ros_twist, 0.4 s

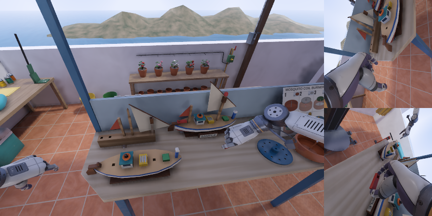R 467 -375 131, 34 8 -94, -25 97 -1, 34, tips 15 12 125, 14 78 125, 7 44 64, -10 41 57, -21 39 56. L 417 400 138, 26 22 -94, -65 76 0, 46, tips 15 -5 125, 15 -89 125, 7 -43 74, -10 -40 66, -21 -39 60. Base. Camera 136 -11 640, 78 -11 -61, -13 -99 0

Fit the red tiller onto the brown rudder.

right_twist: {linear: {x: 0.000, y: 0.217, z: 0.102}, angular: {x: 0.01, y: 0.00, z: -0.09}}
right_gripper: {position: 0.020}
right_thumb: {thumb_x: 0.000, thumb_y: 0.000, thumb_z: 0.000}
right_index: {index_x: 0.000, index_y: 0.000, index_z: 0.000}
right_middle: {middle_x: 0.000, middle_y: 0.000, middle_z: 0.000}
right_ring: {ring_x: 0.000, ring_y: 0.000, ring_z: 0.000}
right_little: {little_x: 0.000, little_y: 0.000, little_z: 0.000}
left_twist: {linear: {x: 0.000, y: 0.000, z: 0.000}, angular: {x: 0.00, y: 0.00, z: 0.00}}
left_gripper: {position: 0.046}
left_thumb: {thumb_x: 0.000, thumb_y: 0.000, thumb_z: 0.000}
left_index: {index_x: 0.000, index_y: 0.000, index_z: 0.000}
left_middle: {middle_x: 0.000, middle_y: 0.000, middle_z: 0.000}
left_ring: {ring_x: 0.000, ring_y: 0.000, ring_z: 0.000}
left_little: {little_x: 0.000, little_y: 0.000, little_z: 0.000}
cmd_vel: {linear: {x: 0.000, y: 0.000}, angular: {z: 0.000}}
